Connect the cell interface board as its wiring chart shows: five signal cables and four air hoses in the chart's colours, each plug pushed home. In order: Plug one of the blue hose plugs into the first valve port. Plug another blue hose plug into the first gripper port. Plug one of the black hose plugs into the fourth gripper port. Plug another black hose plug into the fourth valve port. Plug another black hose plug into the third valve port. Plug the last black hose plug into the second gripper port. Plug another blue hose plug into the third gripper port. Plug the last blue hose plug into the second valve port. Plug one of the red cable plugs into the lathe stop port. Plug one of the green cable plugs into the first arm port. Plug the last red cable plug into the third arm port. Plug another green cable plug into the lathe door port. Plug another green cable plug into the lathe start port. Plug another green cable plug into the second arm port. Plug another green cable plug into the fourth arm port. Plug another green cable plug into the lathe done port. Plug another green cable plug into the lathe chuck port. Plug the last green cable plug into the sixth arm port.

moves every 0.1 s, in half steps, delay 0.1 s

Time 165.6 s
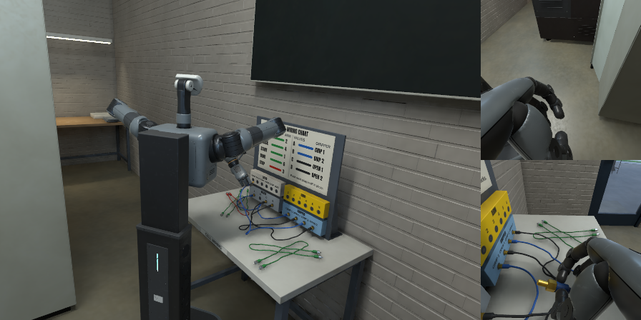C516 R524654647547586521527509404000t517533607i525555609m506545563r486543556e551566619 L369649687465587536533475591008t517471607i525436608m506457574r487460567e343558650

B500500538
R503500499 L504498500 B500500527
B500500515
L504500501
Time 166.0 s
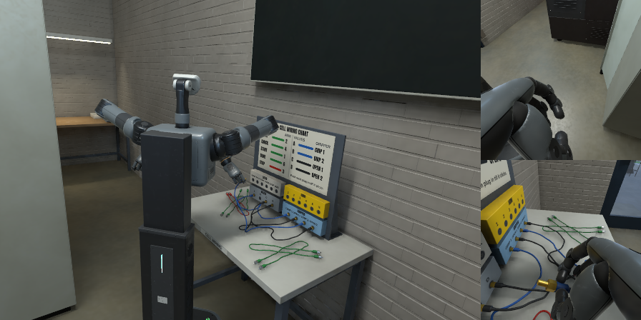C516 R515654655545585526537509408000t517533607i525555609m506545563r486543556e544566632 L357649679462587532523475594008t517471607i525436608m506457574r487460567e334558638

R503500499 L504500501
hold
R500498500500502500500
hold
